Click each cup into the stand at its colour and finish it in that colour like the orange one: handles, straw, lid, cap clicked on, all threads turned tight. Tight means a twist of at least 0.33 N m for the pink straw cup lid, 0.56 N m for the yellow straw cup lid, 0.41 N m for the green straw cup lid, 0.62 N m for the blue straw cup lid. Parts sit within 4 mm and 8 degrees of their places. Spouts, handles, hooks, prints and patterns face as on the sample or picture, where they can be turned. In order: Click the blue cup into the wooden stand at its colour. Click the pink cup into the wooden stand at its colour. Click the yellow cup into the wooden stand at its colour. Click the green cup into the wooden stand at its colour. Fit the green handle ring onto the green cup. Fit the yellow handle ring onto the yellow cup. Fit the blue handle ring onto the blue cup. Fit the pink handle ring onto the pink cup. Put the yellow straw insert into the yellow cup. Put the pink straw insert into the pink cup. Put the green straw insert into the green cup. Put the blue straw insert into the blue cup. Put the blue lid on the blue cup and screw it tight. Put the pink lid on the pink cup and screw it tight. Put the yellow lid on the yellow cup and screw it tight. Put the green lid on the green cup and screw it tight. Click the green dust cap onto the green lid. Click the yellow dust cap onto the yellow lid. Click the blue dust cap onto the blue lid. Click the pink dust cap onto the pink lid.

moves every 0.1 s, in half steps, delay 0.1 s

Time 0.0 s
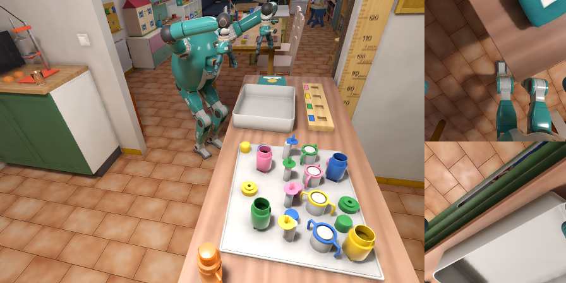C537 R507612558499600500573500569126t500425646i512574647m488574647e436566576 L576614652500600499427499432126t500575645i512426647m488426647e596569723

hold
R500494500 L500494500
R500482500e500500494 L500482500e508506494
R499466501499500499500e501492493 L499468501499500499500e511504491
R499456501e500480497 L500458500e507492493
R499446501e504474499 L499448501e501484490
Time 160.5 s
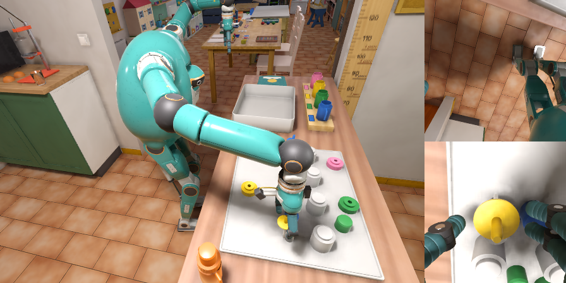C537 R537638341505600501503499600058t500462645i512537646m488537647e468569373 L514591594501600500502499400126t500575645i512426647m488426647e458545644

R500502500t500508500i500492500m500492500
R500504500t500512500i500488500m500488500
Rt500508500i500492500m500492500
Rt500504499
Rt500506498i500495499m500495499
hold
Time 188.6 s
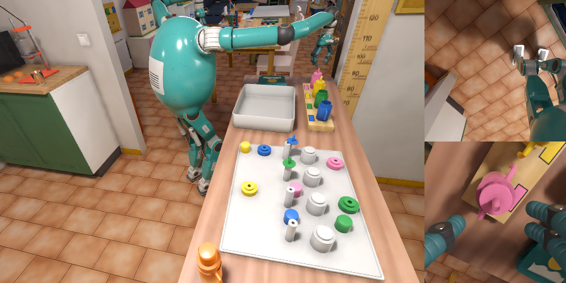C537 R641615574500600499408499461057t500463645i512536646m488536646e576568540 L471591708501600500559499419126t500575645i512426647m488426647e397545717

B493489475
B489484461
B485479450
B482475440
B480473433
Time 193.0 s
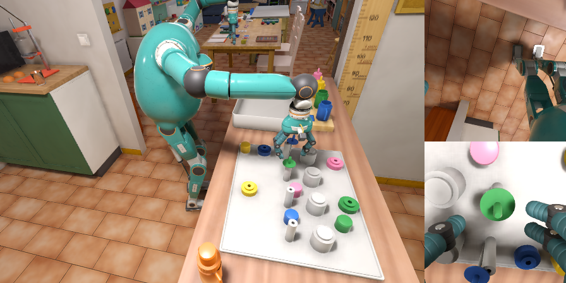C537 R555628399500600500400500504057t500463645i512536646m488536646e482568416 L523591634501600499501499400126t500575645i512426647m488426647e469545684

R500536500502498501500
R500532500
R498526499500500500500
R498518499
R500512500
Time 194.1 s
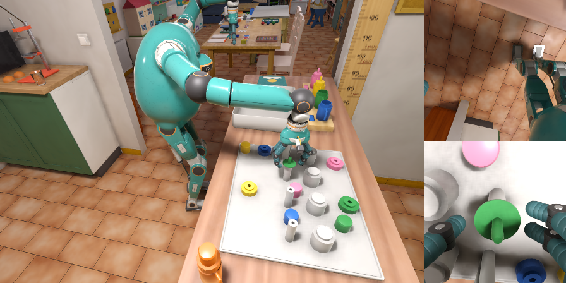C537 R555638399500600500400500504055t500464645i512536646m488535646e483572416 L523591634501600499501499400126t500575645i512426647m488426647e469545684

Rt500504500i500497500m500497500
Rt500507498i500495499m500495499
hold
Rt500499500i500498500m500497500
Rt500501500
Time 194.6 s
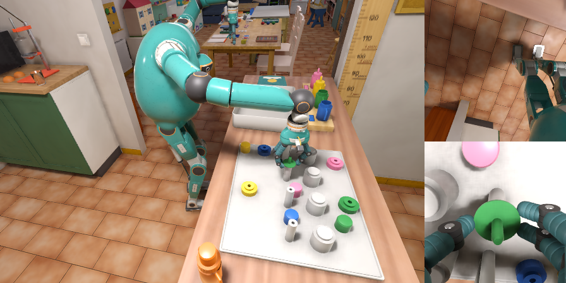C537 R555639399500600500400500504038t500473645i512528646m488528646e483572416 L523591634501600499501499400126t500575645i512426647m488426647e469545684

R500498500t500505499i500497499m500496499
R500484500t500507499
R500464500t500507499i500496500
R500434500i500496500m500496499
R500408500
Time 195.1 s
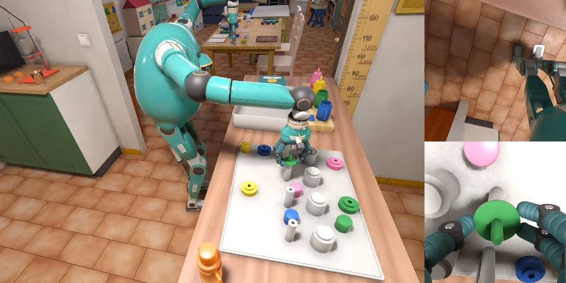C537 R555635399500600500400500504038t500473645i512528646m488528646e483571416 L523591634501600500501500400126t500575645i512426647m488426647e469545684

R500392500i500495499m500495499
R500394500
R500418500
R499450502
R500476500
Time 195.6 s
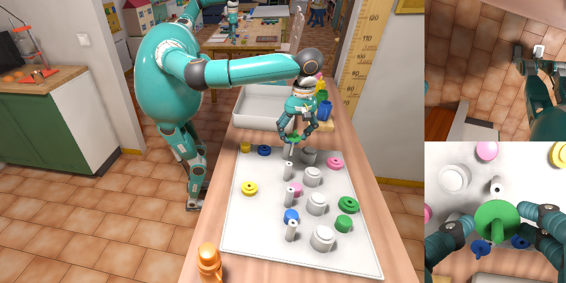C537 R555609399500600500400500504038t500473645i512528646m488528646e484562417 L523591634501600500501499400126t500575645i512426647m488426647e469545684

hold
hold
hold
B500501501
B502504508
B505511521
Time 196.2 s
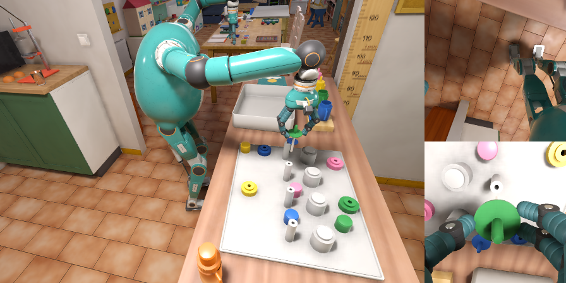C537 R556606399500600500400500503038t500473645i512528646m488528646e486561418 L523591634501600500502500400126t500575645i512426647m488426647e468545685

B509519535
B512526546
B513530554
B514532559
B514533560
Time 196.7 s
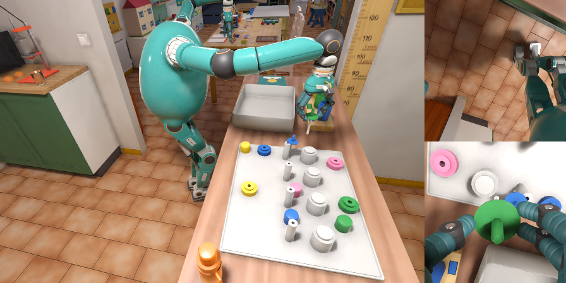C537 R584606432500600500401500487038t500473645i512528646m488528646e514561442 L514591659501600500518500402126t500575645i512426647m488426647e449545702

B513531556
B511526548
B508520537
B505512524
B502505510
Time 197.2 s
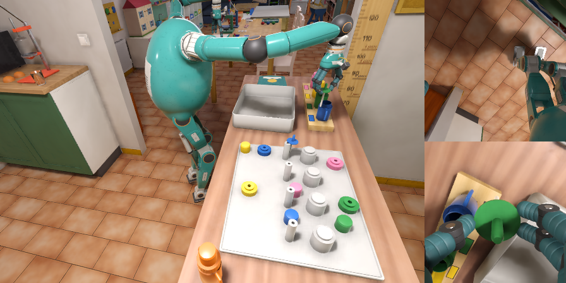C537 R607606473500600500404500470038t500473645i512528646m488528646e533561466 L499592684501600499534499406126t500575645i512426647m488426647e431545713

hold
hold
hold
hold
hold
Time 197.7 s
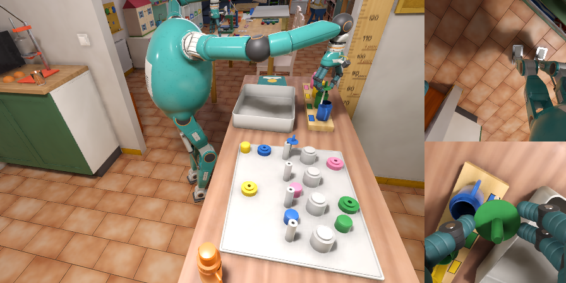C537 R608606476500600500405500469038t500473645i512528646m488528646e535561469 L497591686501600500536499407126t500575645i512426647m488426647e428545714

hold
hold
R505498513
R514494529
R523492551
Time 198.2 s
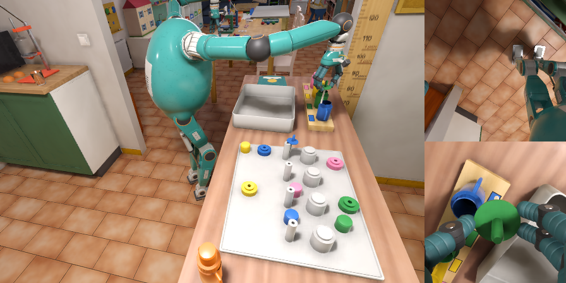C537 R610606479500600500405500469038t500473645i512528646m488528646e537562470 L497591686501600500536500407126t500575645i512426647m488426647e428545714

R531490570
R538490586
R544490597
R544496597
R540502590
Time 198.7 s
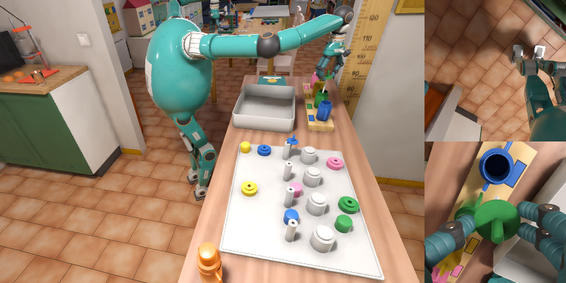C537 R619603500500600500405500469038t500473645i512528646m488528646e547563482 L497591686501600500536500407126t500575645i512426647m488426647e428545714

R533510573
R526518556
R518530538
R511538524
R506552511
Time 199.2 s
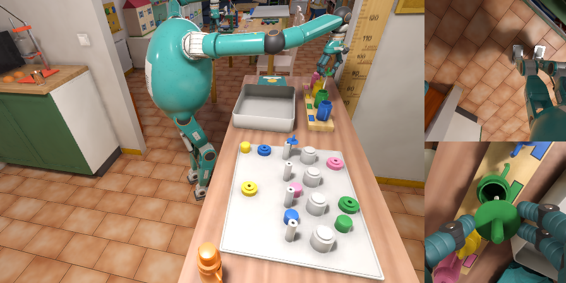C537 R626608516500600500405500469038t500473645i512528646m488528646e555565498 L497591686501600500536500407126t500575645i512426647m488426647e428545714

R502560504
R500562500
R500554500
R500540500
R500526500
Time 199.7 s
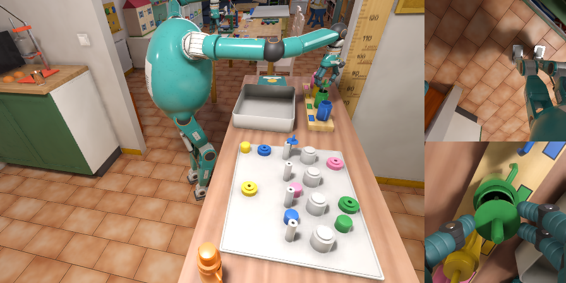C537 R627623517500600500405500469038t500473645i512528646m488528646e555572497 L497591686501600500536499407126t500575645i512426647m488426647e428545714

R500512500
hold
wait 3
R499500498
hold
R499500498
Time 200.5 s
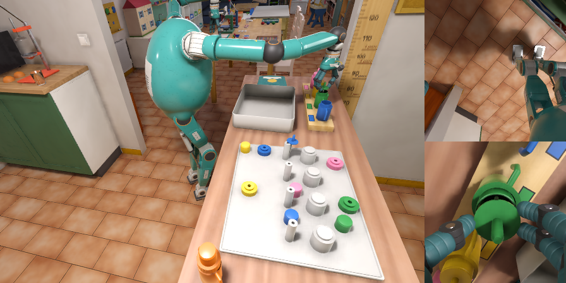C537 R627626517500600500405500469038t500473645i512528646m488528646e555574497 L497591686501600500536499407126t500575645i512426647m488426647e428545714

hold
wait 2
R501502502
R502504504
R502508504499500503500
R501510502
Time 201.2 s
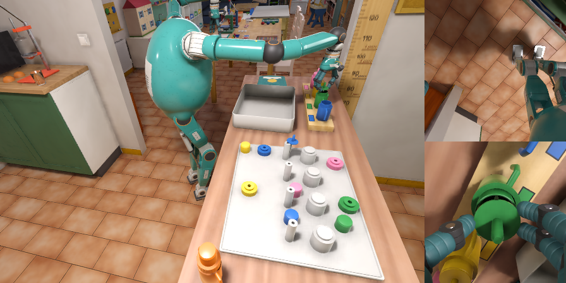C537 R627626517500600500405500469038t500473645i512528646m488528646e555574497 L497591686501600500536499407126t500575645i512426647m488426647e428545714

R501510502
R500510500
R500510500
R500510500
R500510500
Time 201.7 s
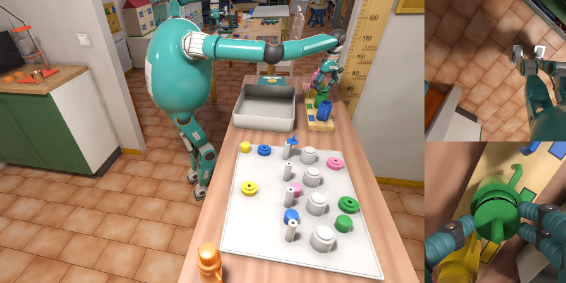C537 R627629517499600500405499469038t500473645i512528646m488528646e555575498 L497591686501600500536499407126t500575645i512426647m488426647e428545714

R500510500
R500508500
hold
R502500499
hold
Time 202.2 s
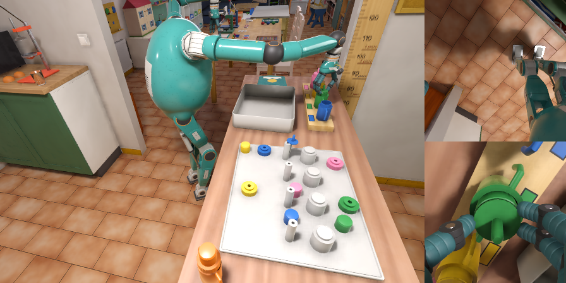C537 R627630517499600500405499469038t500473645i512528646m488528646e555576498 L497591686501600500536499407126t500575645i512426647m488426647e428545714

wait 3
R500502500
Rt500503499i500497499m500498500
R499504498t500501500i500500501m500500501
Rt500498500i500502500m500502500
R500506500t500497500i500503500m500502500
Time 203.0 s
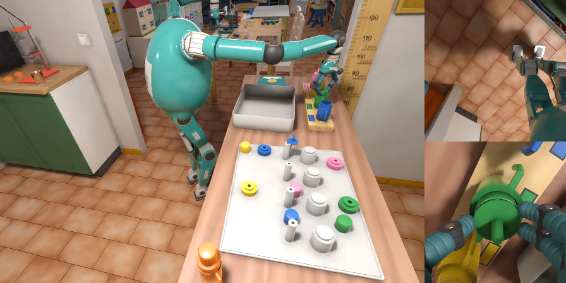C537 R627630517499600500405499469039t500472645i512529647m488529647e555575498 L497591686501600500536499407126t500575645i512426647m488426647e428545714

R500508500
Rt500499500
Ri500499500
Ri500499500
Rt500499500
R500492500t500493500i500506500m500507500
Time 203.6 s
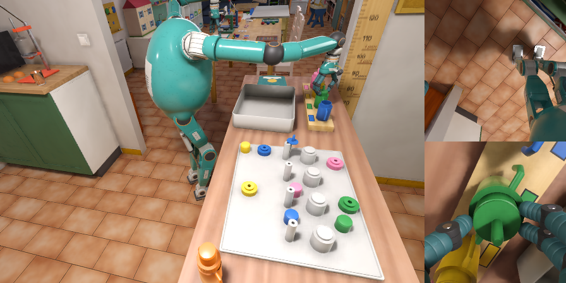C537 R627631517499600500405499469043t500470645i512530646m488530647e555576498 L497591686501600500536499407126t500575645i512426647m488426647e428545714

R500476500t500492500
R498448496500502500500i500506500
R492420490500506500500
R483404477500514500500
R472400461500522500500
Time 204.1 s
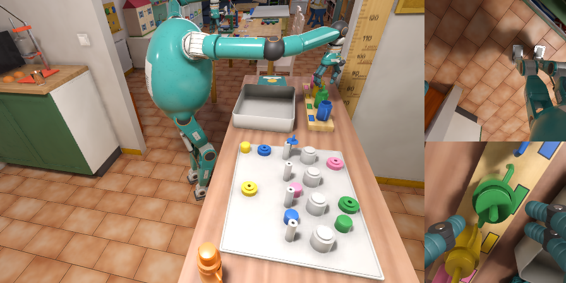C537 R626617515499600500404499472057t500462645i512536646m488536647e555571497 L497591686501600500536499407126t500575645i512426647m488426647e428545714

R463404445500530500500
R454414432500534500500
R446430422502536499500
R439446413502538499500e442464423
R435464406501540502500e435466426
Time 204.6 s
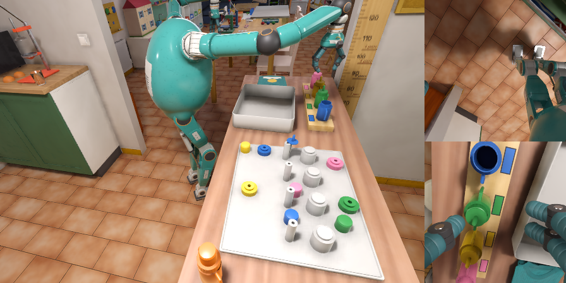C537 R612593495500600500400500506058t500462645i512536646m488537647e543558478 L497591686501600500536499407126t500575645i512426647m488426647e428545714

R434478404501542502500e428472430
R433490402500544500500
R433498402500544500500
R432498401501544502500
R430500402501544502500
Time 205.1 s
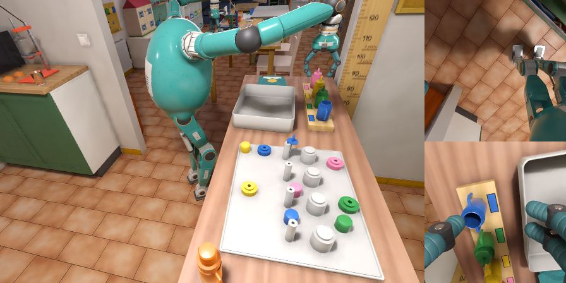C537 R595590471500600500409500542058t500462645i512536646m488537647e526551463 L497591686501600500536499407126t500575645i512426647m488426647e428545714

R432502401500544500500
R433506402500544500500
R434518404500542500500
R436534408500540500500
R446558422500540500500
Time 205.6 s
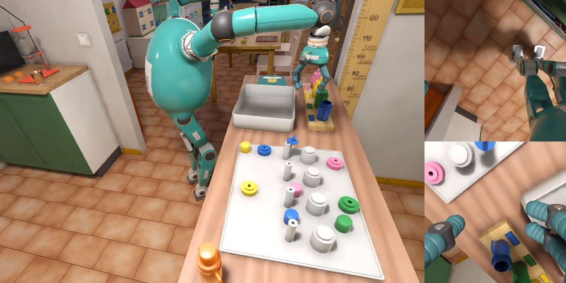C537 R577593444500600500434500575058t500462645i512536646m488537647e504539457 L497591686501600500536499407126t500575645i512426647m488426647e428545714

R462586443500538500500
R476602461500534500500
R483600473498528501500
R487588480498522501500
R490570485500516500500
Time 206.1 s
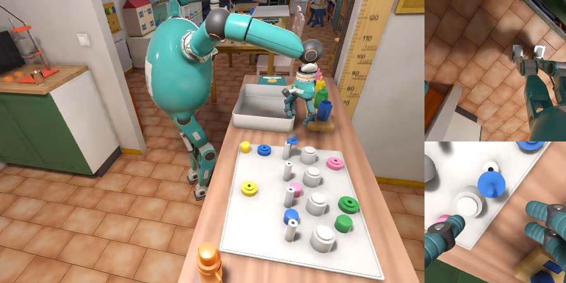C537 R568617432500600500461500592058t500462645i512536646m488537647e500537456 L497591686501600500536499407126t500575645i512426647m488426647e428545714

R495552491500512500500
R498536496500508500500
R499520498
R500508500
hold
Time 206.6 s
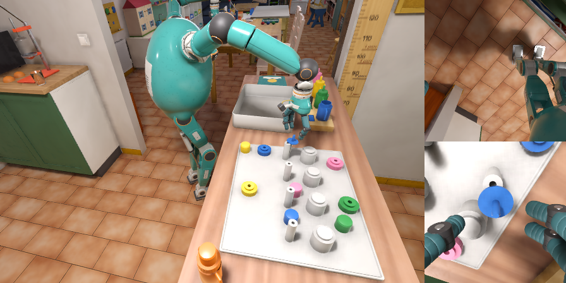C537 R567628430500600500469500595058t500462645i512536646m488537647e503540456 L497591686501600500536499407126t500575645i512426647m488426647e428545714

hold
hold
R499508498497500504500
R496520497496500509500
R499532498496500514500
R502536499494500515500
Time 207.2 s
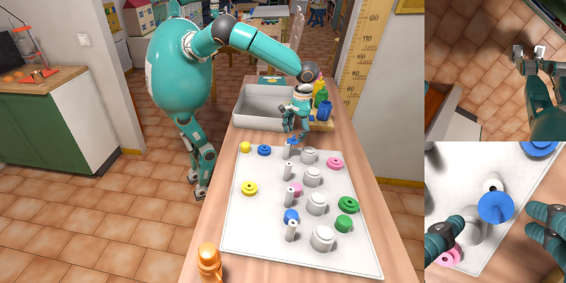C537 R566631429496600498469500595058t500462645i512536646m488537647e505541456 L497591686501600500536499407126t500575645i512426647m488426647e428545714

R500534500496500509500
R500526500
R500516500
R500510500
hold
